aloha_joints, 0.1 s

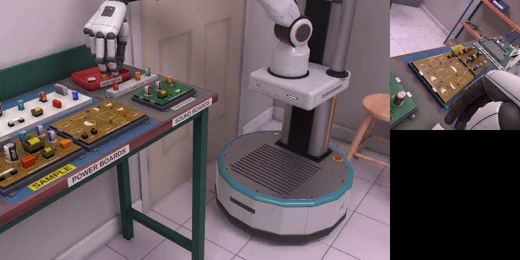R joints 20 41 54 12 71 -75, 811 -152 901, 3 1 -100, 90 43 3, 23, tips 21 45 177, 34 89 178, 9 89 178, -14 57 94, -30 55 85. Torso joints 318. Camera 1552 881 1377, -64 -60 -48, -69 72 1
[0.352, 0.709, 0.940, 0.204, 1.233, -1.312, 0.17, 0.021, 0.045, 0.177, 0.034, 0.089, 0.178, 0.009, 0.089, 0.178, -0.014, 0.057, 0.094, -0.030, 0.055, 0.085, 0.318]

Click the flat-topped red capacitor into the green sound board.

[0.364, 0.767, 0.846, 0.190, 1.352, -1.427, 0.17, 0.021, 0.045, 0.177, 0.034, 0.088, 0.178, 0.009, 0.089, 0.178, -0.014, 0.057, 0.094, -0.030, 0.055, 0.084, 0.318]
